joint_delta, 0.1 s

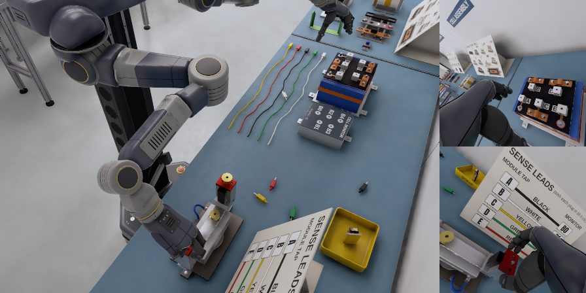R joints -19 87 96 102 -49 -86 -93, 486 -364 155, 0 1 -100, 99 11 0, 48, tips 16 15 125, 24 78 126, 6 78 125, -10 43 56, -22 41 51. L joints 85 69 -65 104 39 -93 55, 441 510 231, 8 1 -100, -59 -81 -6, 96, tips 15 12 123, 21 -106 124, 4 -106 125, -13 -107 122, -28 -104 102. Torso joints 642. Base. Camera 754 -587 902, -38 52 -76, 81 59 -1

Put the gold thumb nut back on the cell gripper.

R497510486505487490507502t500499500i500502500m500501500r500498506l501498505
